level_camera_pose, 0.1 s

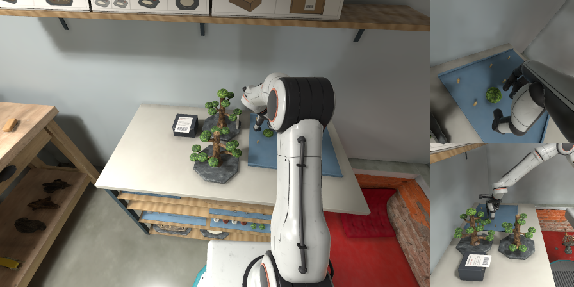R 267 714 714, -4 99 10, 96 1 26, 35, tips 22 27 162, 22 105 164, 9 62 105, -14 57 94, -30 55 85. Base. Camera 786, 0 76 65, 100 0 0
R567678428496599510596501526035t500500500i500500500m500500500r500500500l500500500 B500500500

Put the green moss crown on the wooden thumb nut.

R569682430496599511595500530035l501499499
